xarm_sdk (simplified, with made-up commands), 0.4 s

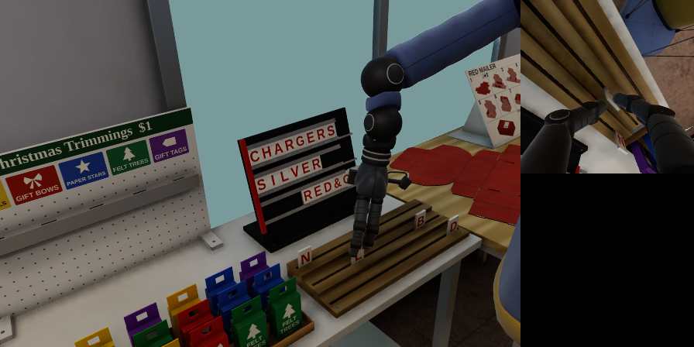R 536 -170 71, 4 24 -97, -63 76 16, 30, tips 0 -12 177, 15 19 178, -15 62 178. Camera 78 490 627, 69 -58 -43, -67 -74 -9
arm.set_servo_cartesian([536.2, -169.7, 70.7, 170.5, 10.2, -142.0])
arm.set_gripper_position(168)
arm.move_thumb(0.0, -11.9, 176.8)
arm.move_index(15.2, 18.9, 178.2)
arm.move_middle(-15.2, 62.4, 178.3)

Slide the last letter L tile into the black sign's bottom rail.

arm.set_servo_cartesian([533.6, -169.9, 52.4, 170.6, 10.6, -142.5])
arm.move_thumb(0.0, -12.6, 177.0)
arm.move_index(15.2, 19.2, 177.5)
arm.move_middle(-15.2, 62.1, 178.4)
